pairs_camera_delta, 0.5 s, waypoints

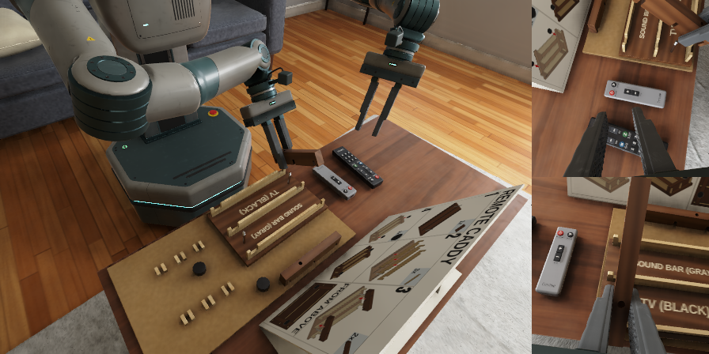R 53 -39 721, 34 90 29, -78 44 -45, 18. L 254 -122 706, -25 88 40, -85 -40 34, 32. Camera 1014, 3 -68 -73

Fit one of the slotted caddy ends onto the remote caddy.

R: position x=+4 y=+8 z=+5 rotation rx=+18.9 ry=-10.9 rz=+10.3 grip=-18 | L: rotation rx=+0.1 ry=+0.0 rz=+0.0
